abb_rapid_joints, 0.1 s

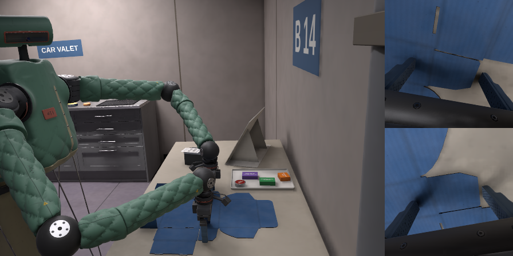R joints 46 33 -59 93 56 -92 -132, 787 -147 817, -1 4 -100, 2 -100 -4, 110. L joints 83 37 -112 94 82 -61 -119, 780 157 816, 0 -5 -100, -2 100 -5, 110. Torso joints 779. Base. Camera 937 -1211 1497, -16 95 -25, 99 15 -7
T_ROB_R: MoveAbsJ [46.3,33.0,-59.3,93.0,56.1,-92.4,-132.3], vmax, fine, tool0;
T_ROB_R: g_MoveTo 109.7;
T_ROB_L: MoveAbsJ [82.7,36.6,-112.4,94.2,82.4,-61.5,-118.5], vmax, fine, tool0;
T_ROB_L: g_MoveTo 110.0;
Set_torso [779.1];
Set_base [0.0,0.0,0.0];

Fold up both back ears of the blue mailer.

T_ROB_R: MoveAbsJ [46.0,32.5,-59.2,92.7,55.5,-92.2,-132.3], vmax, fine, tool0;
T_ROB_L: MoveAbsJ [82.4,36.2,-112.3,94.1,82.0,-61.3,-118.1], vmax, fine, tool0;
Set_torso [780.0];
